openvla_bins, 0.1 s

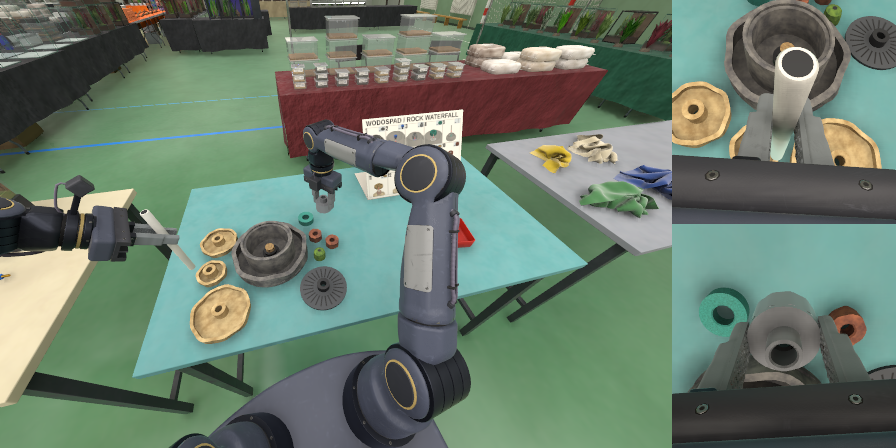R -41 -72 736, 0 68 73, 81 43 -40, 50. L -365 27 496, 62 11 78, 59 59 -55, 15. Base. Head -21 47. Camera 606, 0 -68 -73

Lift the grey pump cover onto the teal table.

133 136 142 127 143 145 92 128 128 128 128 128 128 3 128 128 128 128 128
